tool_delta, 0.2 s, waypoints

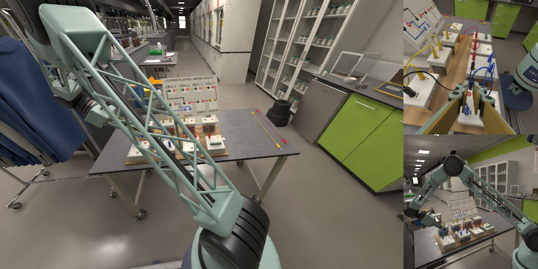R -382 501 631, 70 71 9, 13 -1 -99, 12. Base. Camera 645, 0 63 78, 100 0 0

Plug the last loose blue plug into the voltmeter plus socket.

R488500513501502500488 B500500500
